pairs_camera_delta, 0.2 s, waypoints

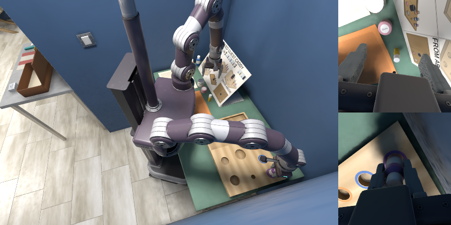R 546 305 837, 18 55 82, -14 84 -53, 32. L 282 -253 1087, 7 54 84, 97 17 -19, 94. Base. Camera 973, -7 -54 -84

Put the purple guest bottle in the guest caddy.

R: position x=+0 y=+0 z=-1 grip=+16 | L: position x=-7 y=-14 z=+11 rotation rx=-0.2 ry=-1.6 rz=-2.3 | base forward=+0 left=+0 turn_left=+0.0
